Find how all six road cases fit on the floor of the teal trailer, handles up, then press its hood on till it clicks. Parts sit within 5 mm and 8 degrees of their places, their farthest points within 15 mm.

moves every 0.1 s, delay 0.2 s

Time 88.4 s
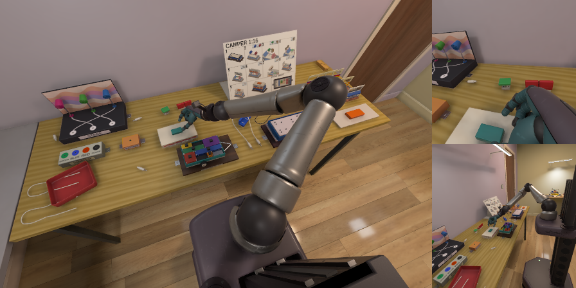C556 R460663386435571474463500593027t514517625i515576625m507544574r490540566l478539560e570578340

R487514494
R489514495
R493512496
R496510497
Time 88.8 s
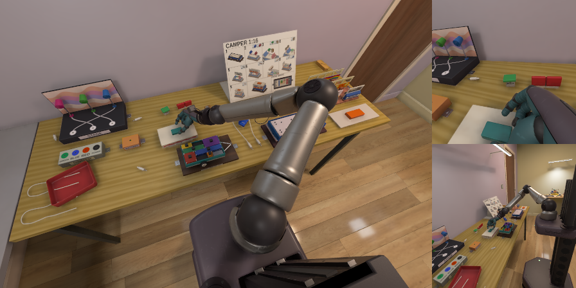C556 R455667385435571474463500593027t514517625i515576625m507544574r490540566l478539560e568583343

R498506498
hold
Rt500500499
Rt500509499i500494500
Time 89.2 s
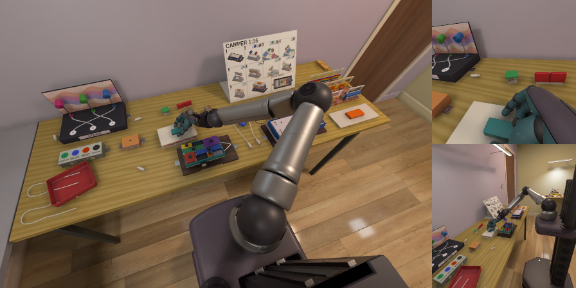C556 R454670384435571474463500593027t515517625i515576625m507544574r490540566l478539560e568587345

Rt499513500i500488500
Ri500488500
Rt499503499i500495499l500500499
Rt500510497i501490497m500500498r500500498l501501498
Rt501518494i503482494m500500497r500500497l501500497
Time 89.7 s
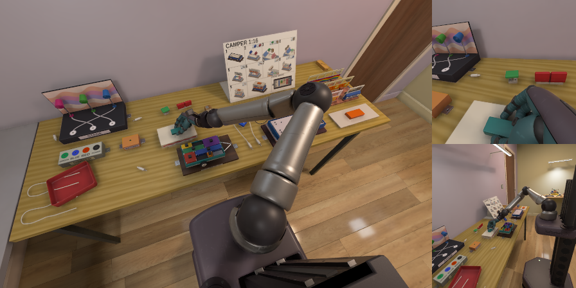C556 R453670384435571474463500593014t516527625i515567626m507544574r490540566l478539560e568587345

Rt500514496i502487496m500500497r500500497l501500497
Rt500507498i501493498m500500497r500500497
Rm500500497r500500497l501500497
Rm500500497r500500497
Rm500500497r500500497l500500498
